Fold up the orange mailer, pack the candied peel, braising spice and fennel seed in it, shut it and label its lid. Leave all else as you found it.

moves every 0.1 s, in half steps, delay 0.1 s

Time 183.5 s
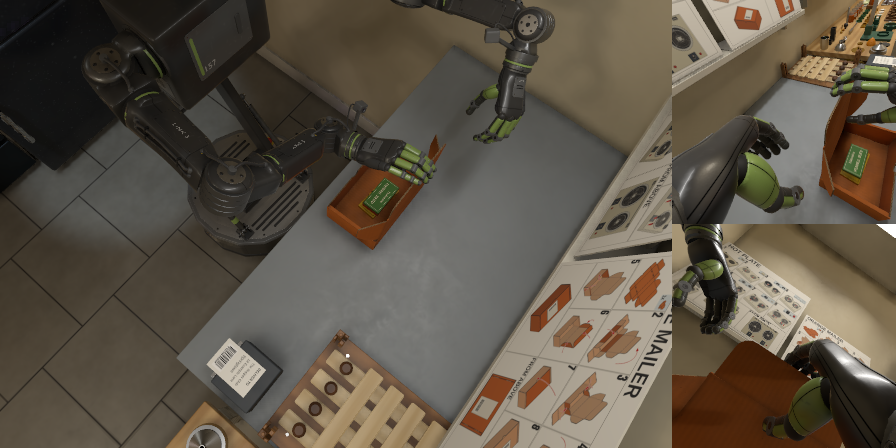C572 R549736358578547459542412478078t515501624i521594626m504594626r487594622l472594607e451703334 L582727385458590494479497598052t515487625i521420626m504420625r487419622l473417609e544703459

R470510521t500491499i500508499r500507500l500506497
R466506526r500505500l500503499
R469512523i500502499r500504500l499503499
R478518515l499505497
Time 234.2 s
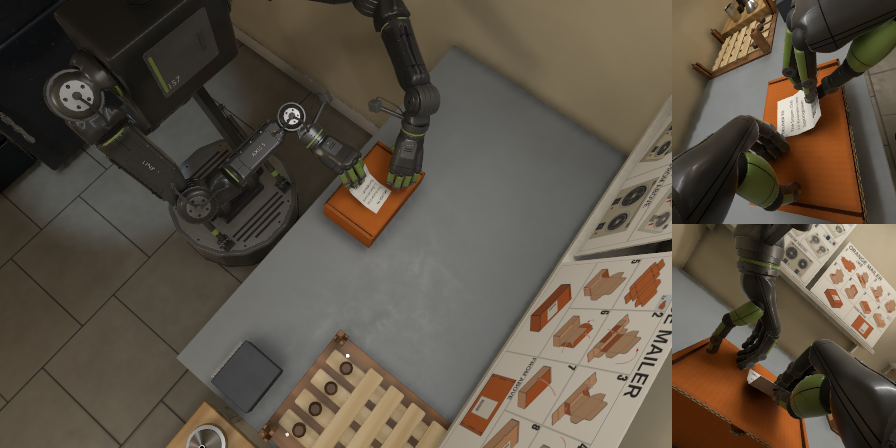C572 R519767369543585468571447453000t515539625i521550626m504551626r488547622l472549609e424753346 L543774377498599513517487598041t515481625i521424626m504426625r488425622l473422609e526715464

R504484496501502501500e512482492
R508488494501504501500e517480493
R512492492500506500500e518482498
R512496489500506500500e515484498 Lm498488504
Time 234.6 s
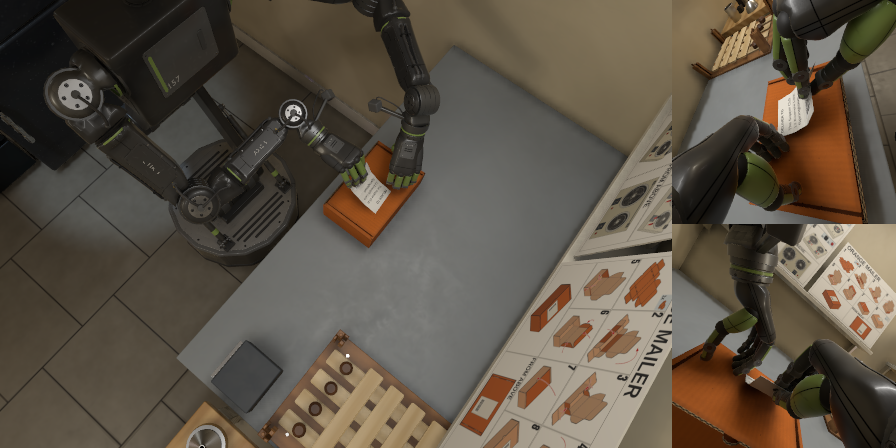C572 R520764369542585468570447452000t515539625i521550626m504551626r488547622l472549609e426750345 L543774378498599513517487598042t515481625i521424625m504425625r488425622l473422609e526715464

R511498488500506500500e514484496 Li500498500
R507500490e508490497
Re501496499 Li501499500m498487504
hold
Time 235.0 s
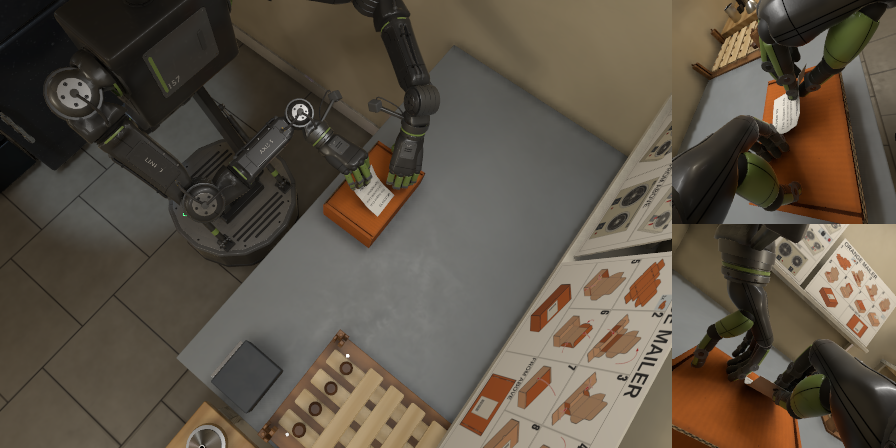C572 R523764367541585466568447449000t515539625i521550626m504551626r488547622l472549609e429747344 L543774377498599513517487598041t515481625i521424625m504426625r488425622l473422609e526715464

hold
R503502497e503494494
R505500494e507488490 Lm499486504
R505500494e507486490
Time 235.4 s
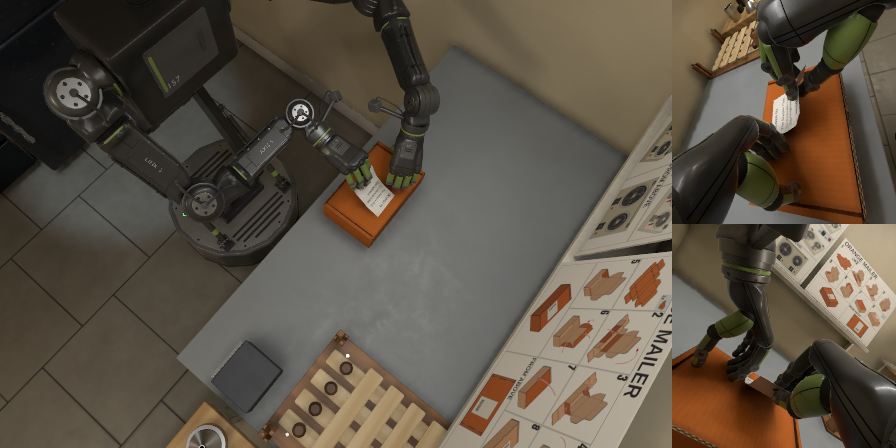C572 R523764367541585466568447449000t515539625i521550626m504551626r488547622l472549609e430746344 L543774377498599513517487598042t515481625i521424625m504426625r488425622l473422609e526715464

R503502494e505486491 Li500500501
R500508497e502488491
R497512500e502492491 Lm498485504
R494516503501498499500e501494493 Li500501500
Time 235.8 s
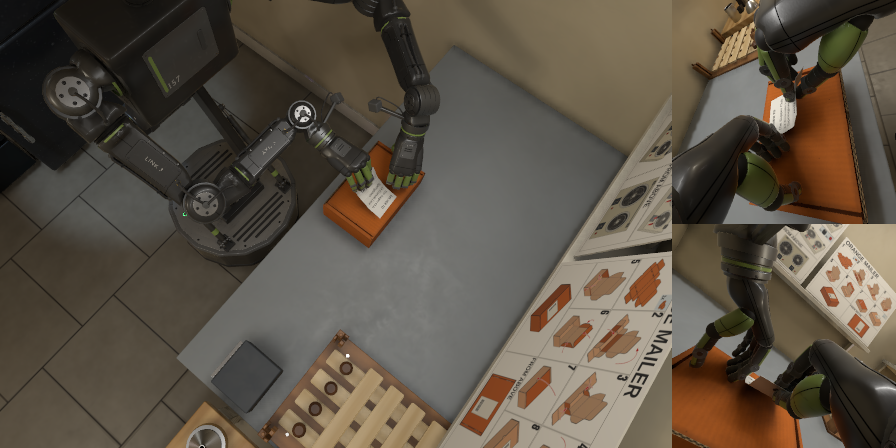C572 R524765366541585466568447449000t515539625i521550626m504551626r488547622l472549609e431743341 L543774377498599513517487598042t515481625i521424626m504426625r488425622l473422609e526715464

R493518505e500496494
R493518505 Li500501499
R493522505
R495522506500498500500 Lm498484504
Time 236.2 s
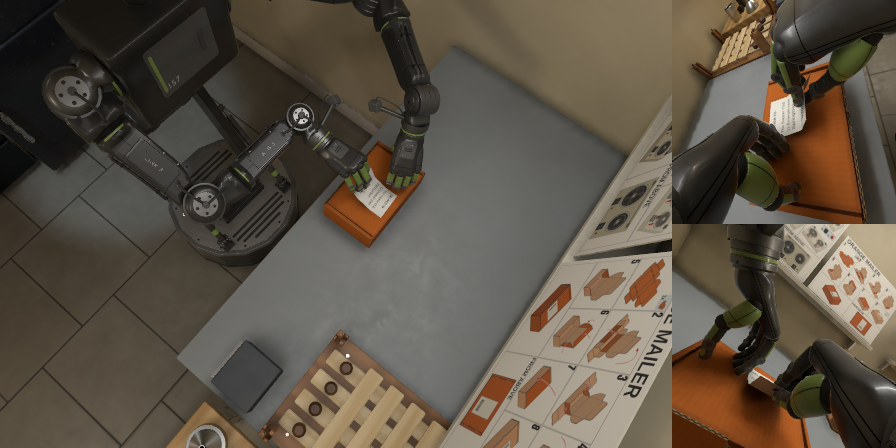C572 R523768367542585467568447450000t515539625i521550626m504551626r488547622l472549609e431742341 L543774377498599513517487598041t515481625i521424626m504426625r488425622l473422609e526715464

R496518504
R497514503
R499512501
R499508501 Lm499483504
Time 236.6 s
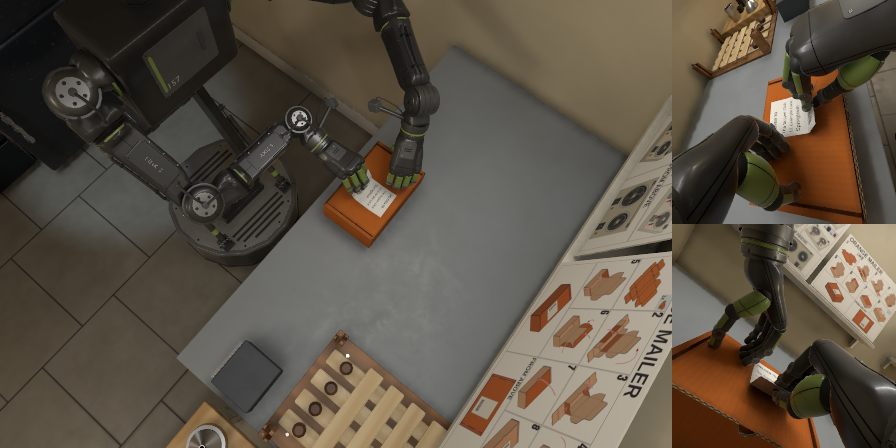C572 R521773368542585467569447450000t514539624i521550626m504551626r488547622l472549609e429745342 L543774377498599513517487598041t515481625i521425625m504426625r488425622l473422609e526715464

R500506500
R500506500
hold
hold
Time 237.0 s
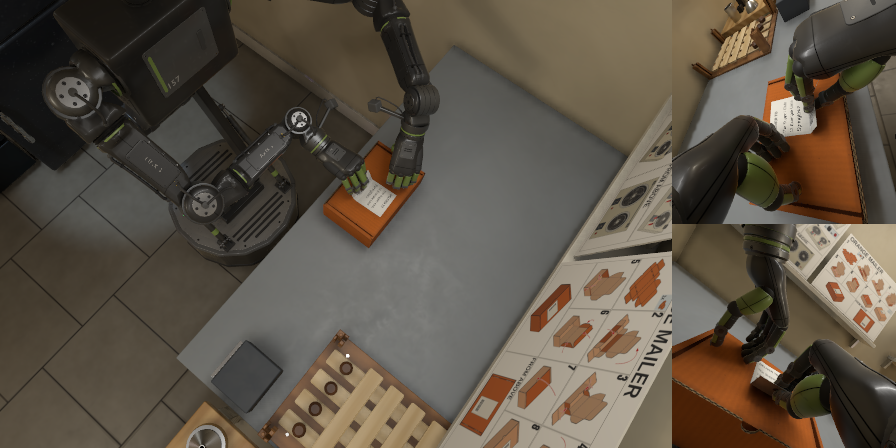C572 R521774368542585467569447450000t514540624i521550626m504551626r488547622l472549609e429745342 L543774378498599513517487598041t515481625i521425625m504425625r488425622l473422609e526715464

L500502503
Rt501513495i499494498m500496499r500498499 L496486499m498483504
L481480483
L462482468m499490501
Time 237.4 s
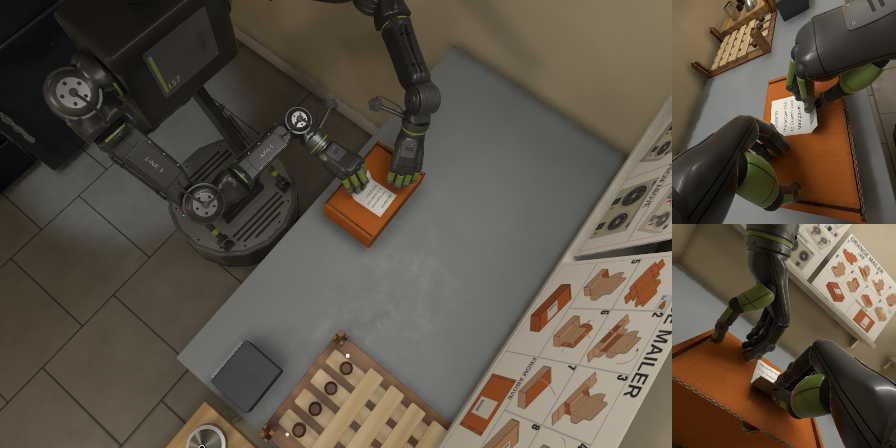C572 R522774368542585467569447450000t514540624i521550626m504551626r488547622l472549609e429745342 L543773378498599515517486598046t515481625i521425625m503416628r488425622l473422609e526714464

L453488460m501506499e503490470
L455500460m502513498
L464512465m501513498
L473522473m501509497
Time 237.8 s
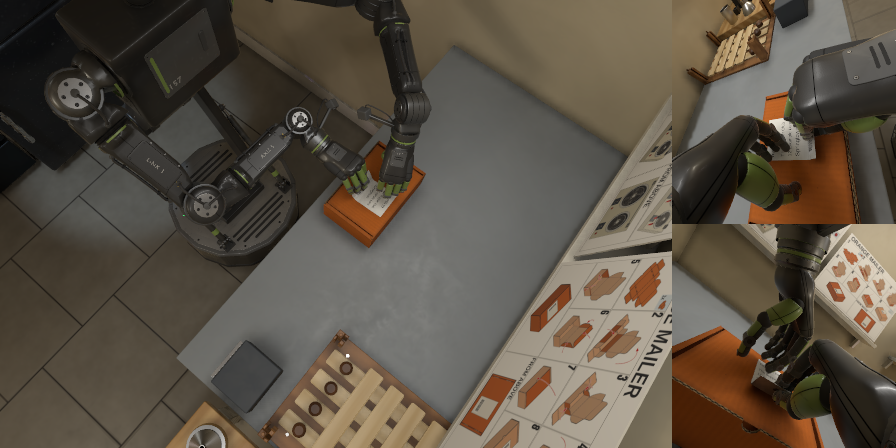C572 R522774368542585467569447451000t514540624i521550626m504551626r487547622l472549609e429745342 L535771370498599516517484597046t515481624i521425625m503415628r488425622l473422609e527713459

L484524485m500505498
L491522498
L496524504
L497528506i500497501
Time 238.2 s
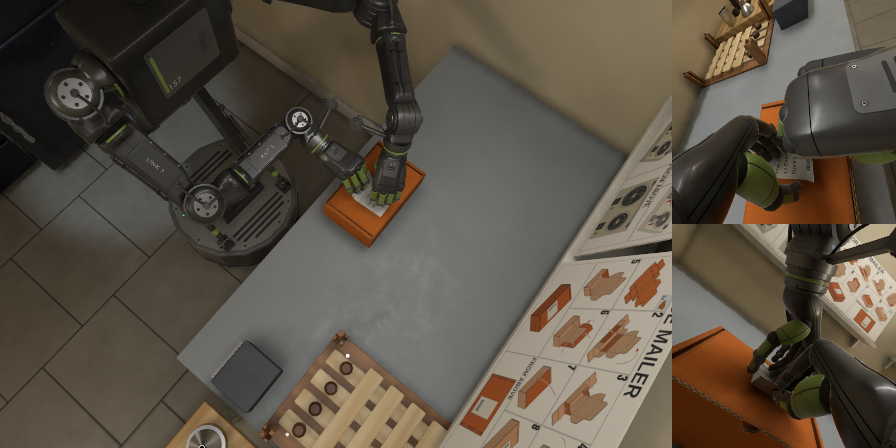C572 R522774368542585467569447451000t514540624i521550626m504551626r487547622l472549609e429745342 L532774366498599515517486598039t515481625i521428624m504428624r488425622l473422609e526715455

L496528507i500496502m500495502
Rt502512496m501495497 L498528509i500494502
L500528506i500493503m500493502r499499500
L506528503i500492502m500492502
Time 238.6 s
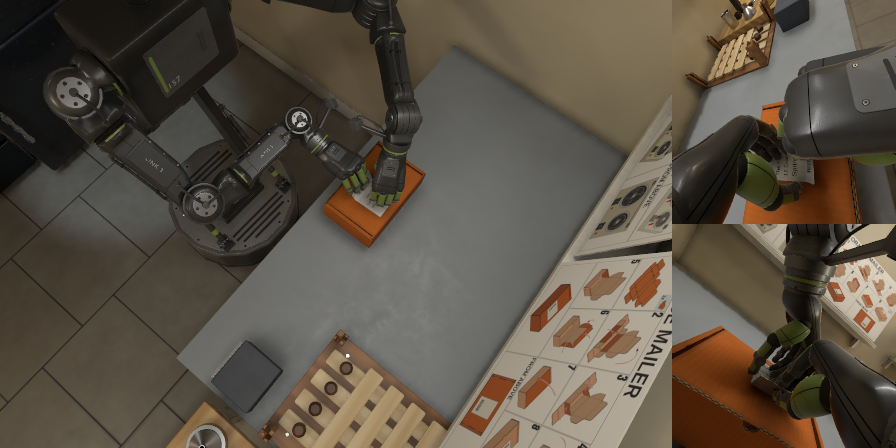C572 R522774369542585467569447451000t514540624i521550626m504551626r487547622l472549609e429745342 L532775366497599513517488598037t515481625i521430624m504429624r488425622l473422609e526715455

L510528501i500490503m500491503
L513528501i499487503m500490503r500499500
L515526498i499486502m500489503
L518528498i498483502m500488503
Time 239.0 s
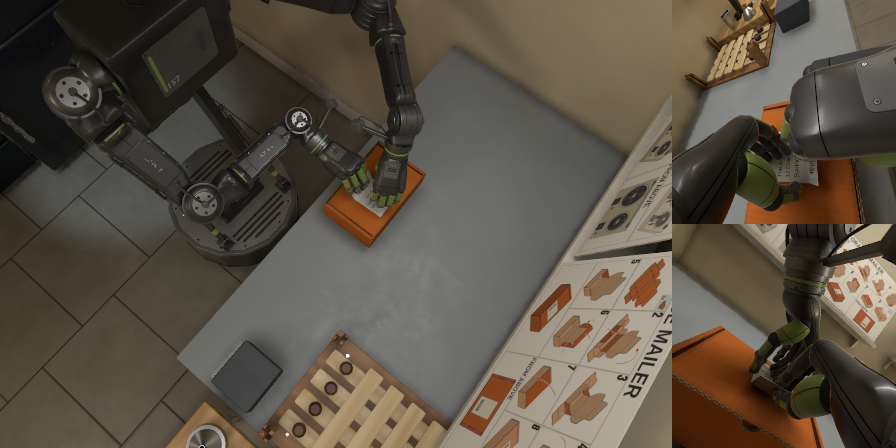C572 R522774369542584467569447451000t514540624i521551626m504551626r487547622l472549609e429745342 L532775365497599513517488598036t515481625i522432625m504429624r487425622l473422609e526716454

L517528496i498482501
L514528496i498481501m499488503
L511528499i498480501m499487503
Li499480501m499487504
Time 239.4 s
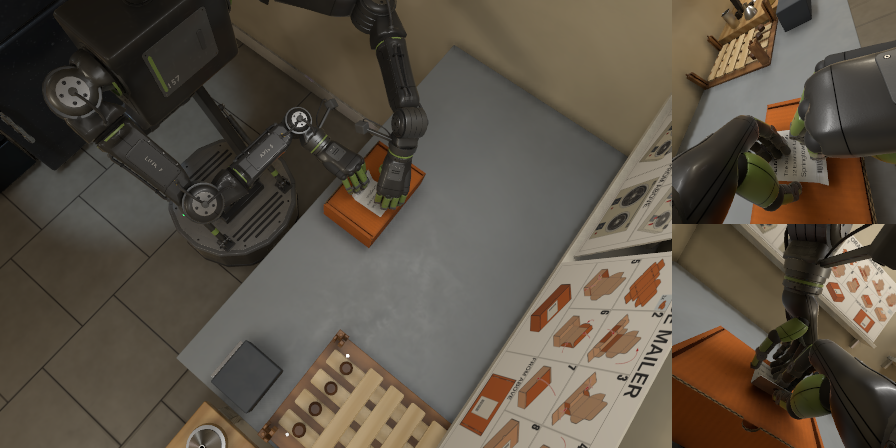C572 R522774369542584467569446451000t514540624i521551626m504551626r487547622l472549609e429745342 L535774363497599513518487598037t515481625i521430625m505428624r487424622l473422609e525716452

Li499480501m498486504
Li499480501
Rt502509497i500495498m500496498 Li500479501m498486504
R500500497t501503499i500498499m500499499r500499500 L503528503i500479501m498486504
R504498496t500499500i500501500m500501500r500501500l500501500 L502526504m498486504
R505498494t500497500i500504501m500503500r500504500l500504500 L500528506i500479501m498486504
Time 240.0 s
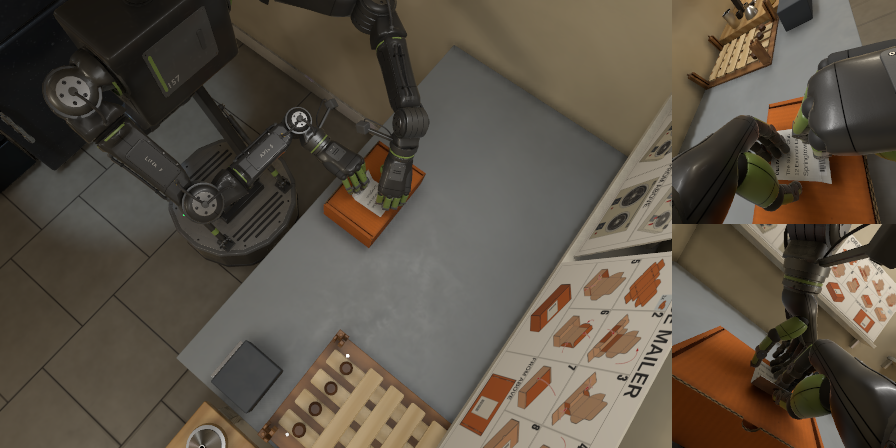C572 R522774368542584467569447451000t515539624i521550625m504551626r487547622l472549609e429745342 L535774363497599513518488598040t515481625i520427625m504426625r487424622l473422609e525716452

R505498494t500496500i500507501m500506500r500506500l500505500 Li500480500
R505496494t501490500i500516500m500511500r500513500l500514500 Li501481500m499487503
R507496493t501489500i500515500r500512500
Rt501490499i500510499
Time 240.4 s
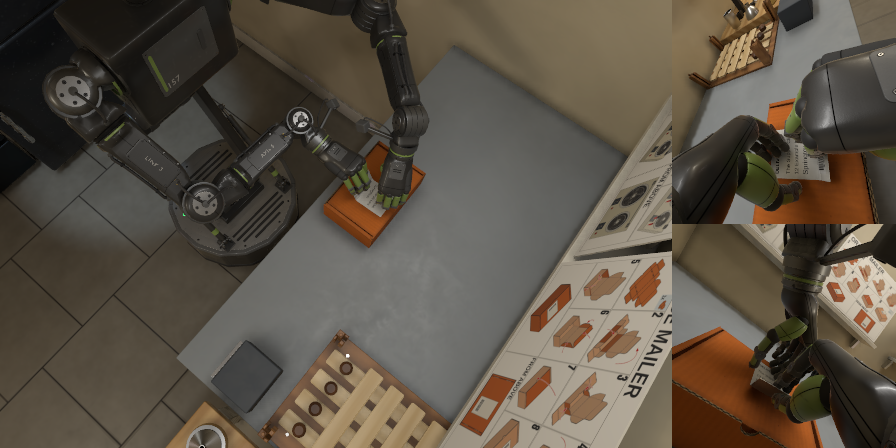C572 R522773368542585467569447450008t514534624i521555627m504558626r487554622l472556609e429745342 L535774364498599513517488598042t515481624i520424626m504424626r487424622l473422609e526716452

Ri500502499m500501499r500504500l500503500 Li501482499m499488503
hold
R500502497t501499500i500498500
R500502497t501501500 Li501486500
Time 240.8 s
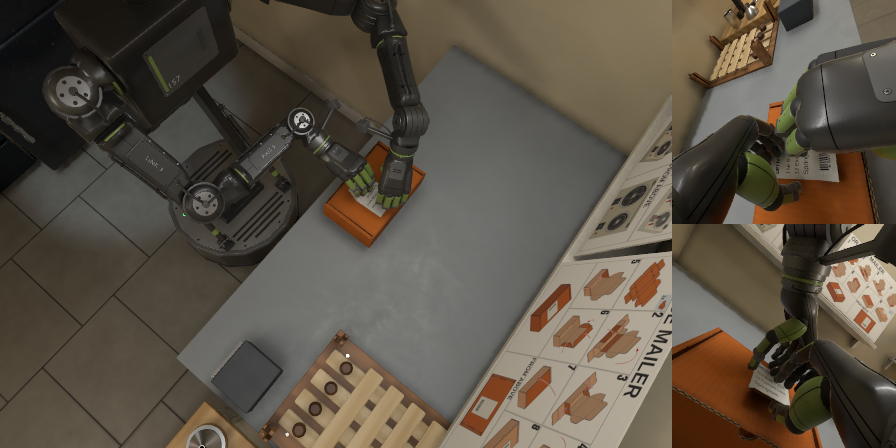C572 R523773367542585467569447450024t514524624i521563625m504563625r487563622l472565609e430745342 L535774364498599513517488598044t515481624i521421625m504424625r487424622l473422609e526716452

R501502499t502502500 L500528503i501491500
Rt502503501 Li501493501
Rt502503501 Li501495501m498487503
Rt502503501 Li501496501
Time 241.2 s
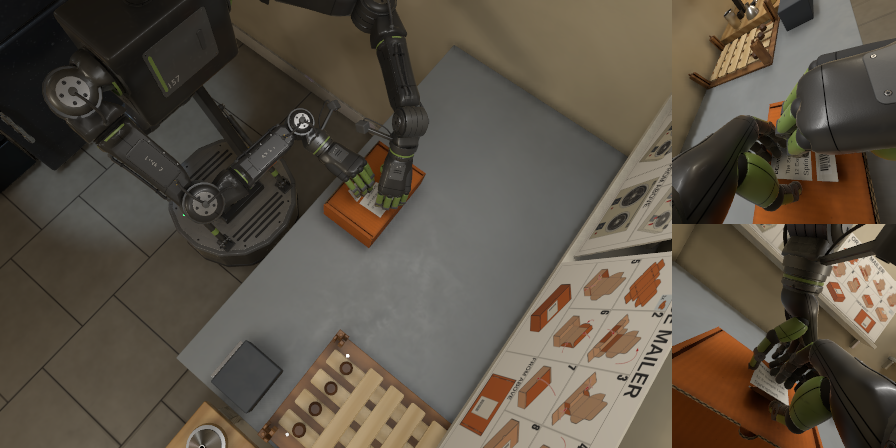C572 R523773367542585467569447450022t514526624i521562626m504563625r487563622l472565609e430745342 L535774363498599513517488598045t515481624i521417626m504425626r487424622l473422609e526716452

Li501497500
Rt502502500 Li501498500
R499502499 Li500499500m499487502
R496500502 Li500501500
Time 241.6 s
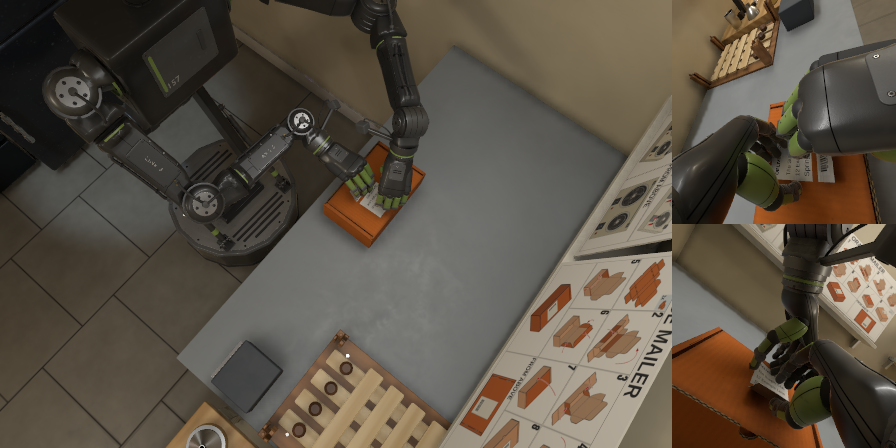C572 R523773367542585467569447450019t515529624i521562626m504563625r487563622l472565609e429745342 L535774363498599512517488598045t515481624i521418626m504425625r487424622l473422609e526716452

R493498502
R492498503t500502500 Li500502501m500487503
R490500505t499502500 Li500503501
R490498505e501496499 Li500504501
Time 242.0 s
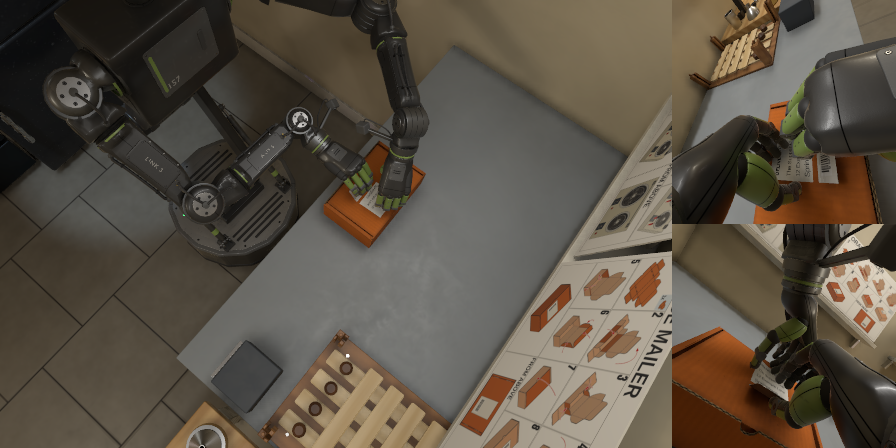C572 R522773368542585467569447450018t516529624i521562626m504563625r487563622l472565609e429745342 L535774363498599512517488598044t515481624i522419626m503425625r487424622l473422609e526716452

R490498505 Li499505500
R490498505 Li499506500
R501500496 L499500499500500500500i499506499
Li499507499
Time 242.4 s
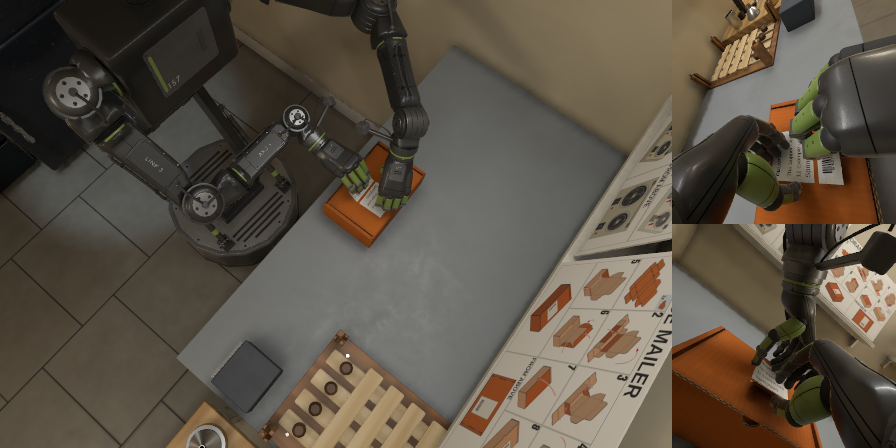C572 R520773370542585467569447450017t515531624i521562626m504563625r487563622l472565609e429745342 L535774362498599512517489598044t515481624i522421626m504425625r487424622l473422609e525716452

Li500503500
Li500499500m500494501
L497504503m500496501
Lm500497500
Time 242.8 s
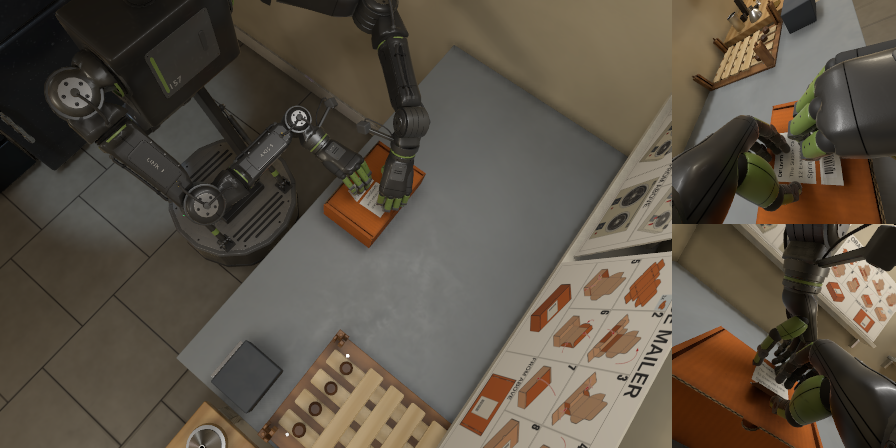C572 R521773369542585467569447450017t515531624i521562626m504563625r487563622l472565609e429745341 L536774362497599511517490598044t515481624i521427626m504419627r487424622l473422609e526716453

R494498503t500505500i500494500m500496500r500495500l500495500 Lm500499500
R485494511 Lm500499500
R477484514t500505500i500494500m500496501r500495500l500495500 L495496506500496500500m500501500
R472474510t500505500i500494500m500496501r500495500l500495500 L490482518494488497500m500502500
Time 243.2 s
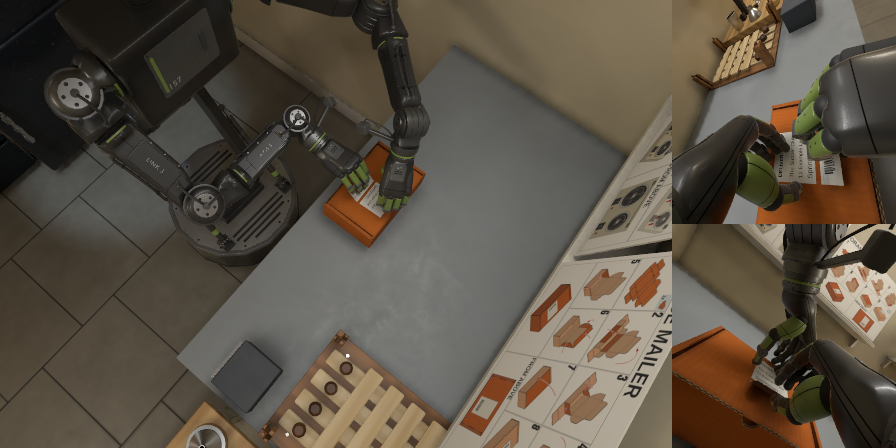C572 R520773370542585467569447450010t515534625i521558626m504560625r487559622l472561609e429745342 L536774362498599511517489598044t515481624i521425625m504419626r487424622l473422609e526716452

R470472494497496494500t500505500i500494500m500495500r500495500l500495500 L483474531484476497500m500504500
R467482468489484479500t500505500m500494500r500494500l500495500 L475480545474464493500m500505499
R466496445483472465500i500497499m500497499l500496500e428492416 L466492553467456492500
R466502437481468461500t500505498i500495498m500498499e415486412 L459496555466454493500
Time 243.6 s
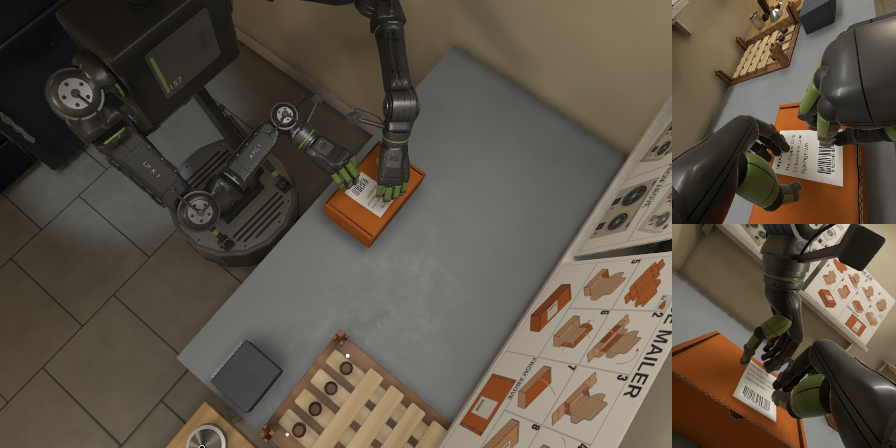C572 R514768368549581467567441456000t516540625i521552626m504554626r487553622l472555609e424745336 L534770368500600500500500600043t515481624i521425625m504422626r487424622l473422609e526714466

R469508442484470467500t500510497i500494498m500497499e421488432 L459498552466456493500e465538595
R475526459489478477500t500506498i500496499m500498500e441498461 L463500550467456492500e458554583
R485542475492486485500t500504499m500499500e465508485 L468500547471458493500
R494540489495492490500e483512501 L482498529481472497500
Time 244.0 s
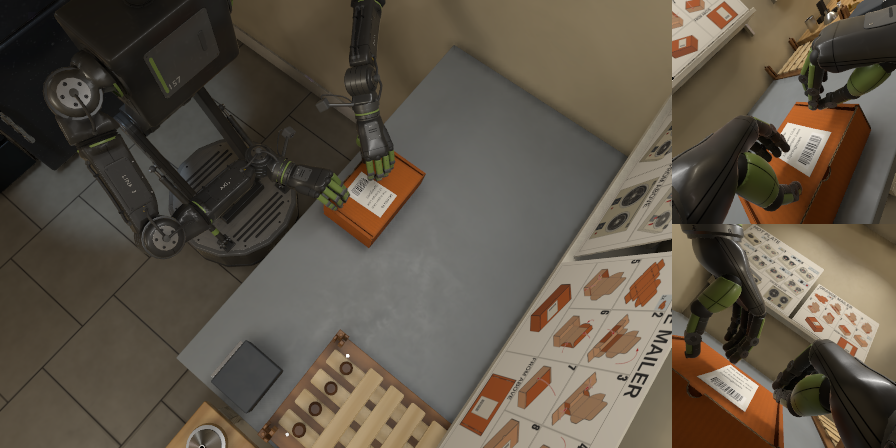C572 R509770357572563471558422477000t515542624i521552626m504551625r487551622l472553609e408743321 L526770378511596476468526591042t515481624i521425625m504424625r487424622l473422609e519721488

R497534494i499496499e493512507 L495498509493490499500
R497532497e499512510
R499528499 L500500497501500499500
R499522499t501504499i500496498
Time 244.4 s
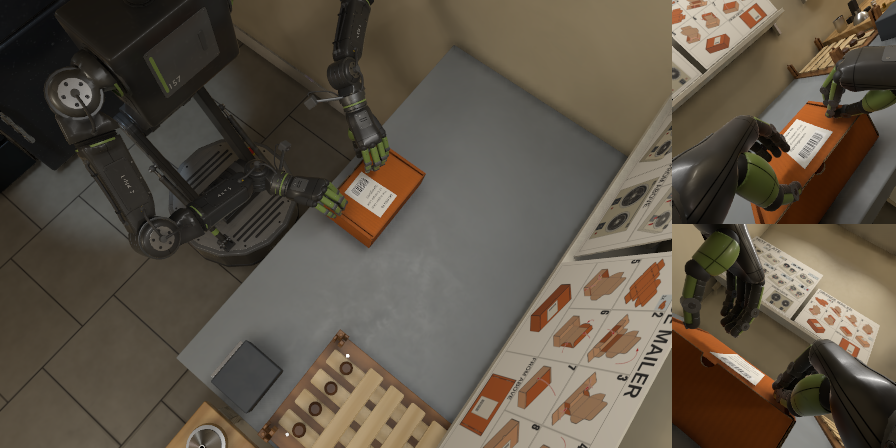C572 R509778356576558473555419481000t514544624i521552626m504551625r487551622l472553609e406746322 L525769381516594469458535584042t515481624i521425625m504424625r487424622l473422609e516724493

Rt501505498i500493497m500497499
R500516497t501505497m500496498
Rt501503497
hold
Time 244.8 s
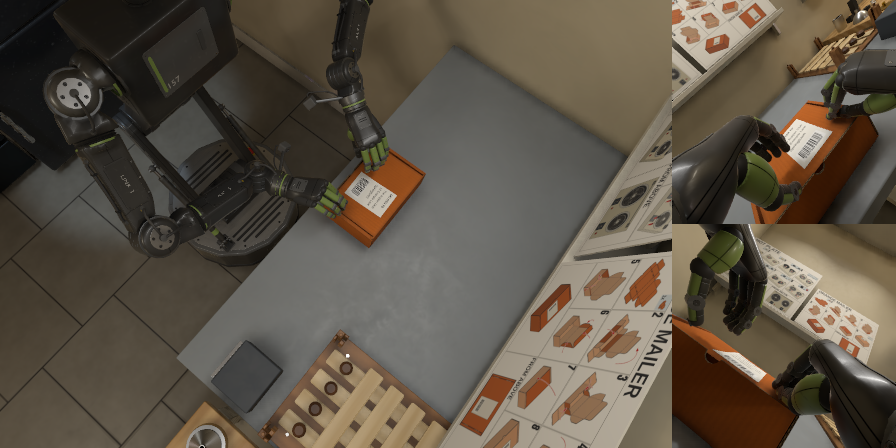C572 R508779356577558473555419481000t514548622i522552626m504553626r487551622l472553609e406747323 L524769382516594469458535584042t515481624i521425625m504424625r487424622l473422609e516725493

Rt502504498
Rt502503500
Rt502500501i499496498m501498499 L501500499
R498512496
Rt502501500i499495498
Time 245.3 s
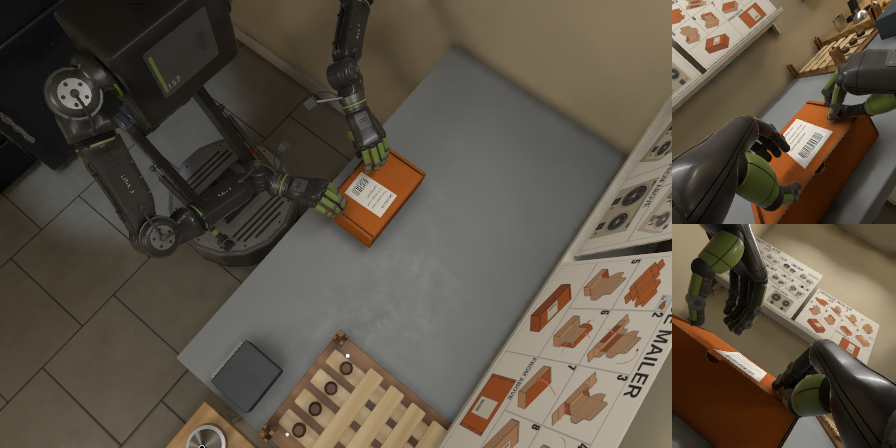C572 R509779356577558473555419481000t513548621i522552626m504553625r487551622l472553609e406747323 L525770382516594469458535584042t515481624i521425625m504424625r487424622l473422609e516725492

Rt502502500i498494498m500496499
Rt503503499i498493497
Rt503505499m500495498 Lt504498500i500496500
Ri499491497 L499498499t528486498i501478499m500488503r500495501
Rt503501500i500494497m500497498 Lt548464486i503454490m500461501r499480501l497493499
Rt503499501 Lt547444469i505446479m500441489r497459495l493480494
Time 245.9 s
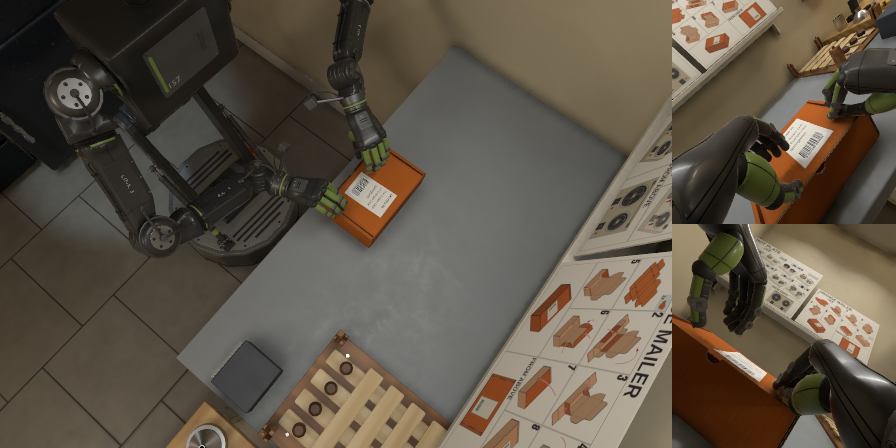C572 R508779356577558473555419481000t513549622i521553626m504553626r487551622l472553609e406747323 L525770382516594469458535584043t524478625i521418626m504422626r487423622l473422609e516725492

Ri499494498 Lt520436457i504459476m500441476r496447483l489464483
Rr501499499 Lt494448462i503478482m501463478r497459481l491464477
Rt502500500 Lt484470478i501491491l495478484
Rt502499500i500494498m501497499 Lt491490493i501495495m500494494r499490491l498491491
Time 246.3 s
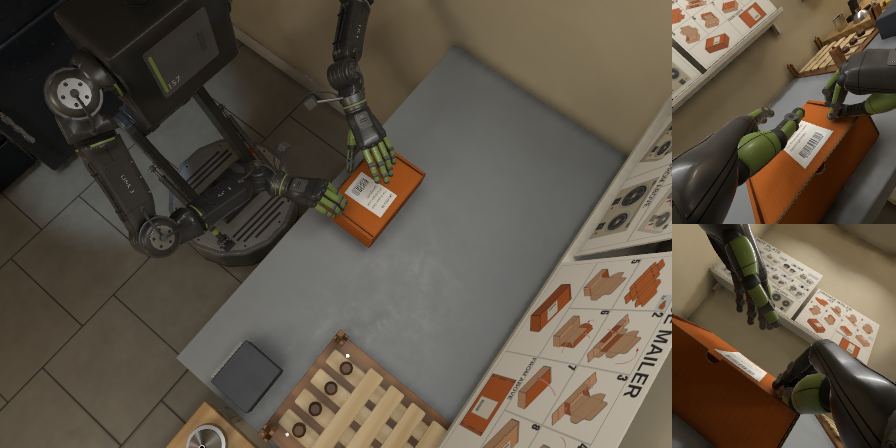C572 R508779356577558473555419481000t513549622i522553626m503553626r487551622l472553609e406747322 L525770382516594469458535584036t569408582i526361602m504352608r483367609l462386594e516725492

Rt502498500i500495498 Lt493497500r499493493
Rt502499500 L501518493t496498500
R498514496i499495498 L506548487m500499499r500497497
R499516499 L508572483m500499499
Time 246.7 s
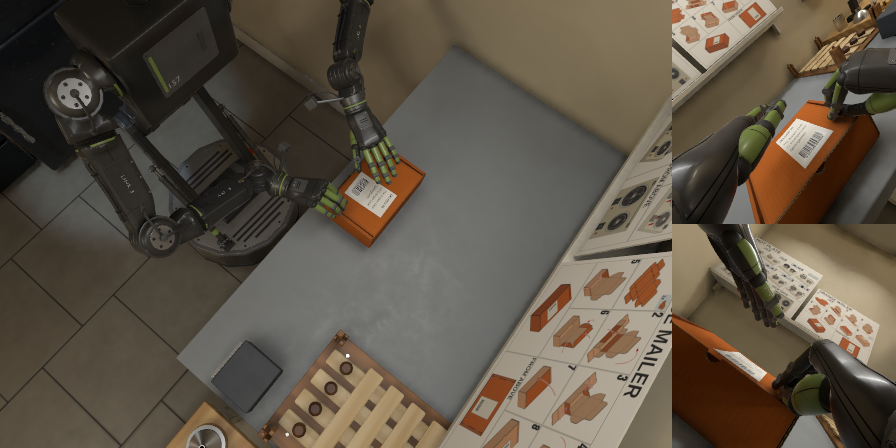C572 R508779356577558473555419481000t513549621i522552626m504554626r488551621l472553609e406747322 L525771381516594469458535584030t557397575i527356597m504347602r482356599l460378586e516725492

Rt502500501i498494498 L509580481t501500500m500499499
Rr499500500 L509572484m500499498
L507556490
L504544493
